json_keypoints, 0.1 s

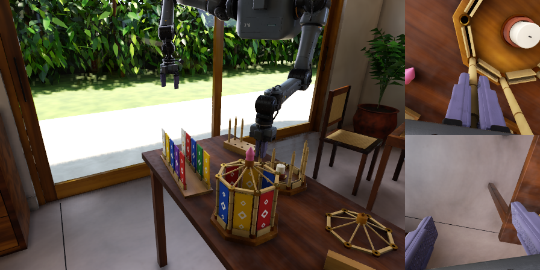R 311 -435 303, 0 0 -100, 0 100 0, 94. L 479 241 131, 1 0 -100, 0 100 0, 11. Base. Camera 1378 627 600, -74 -56 -38, -61 79 1
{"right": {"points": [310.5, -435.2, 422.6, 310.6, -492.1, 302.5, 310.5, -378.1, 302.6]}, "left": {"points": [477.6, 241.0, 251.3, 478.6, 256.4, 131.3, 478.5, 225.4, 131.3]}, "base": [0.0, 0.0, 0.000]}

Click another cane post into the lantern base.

{"right": {"points": [310.2, -435.1, 423.0, 310.2, -492.0, 303.0, 310.2, -378.0, 303.1]}, "left": {"points": [477.3, 241.0, 254.3, 478.1, 250.4, 134.2, 478.0, 230.4, 134.3]}}
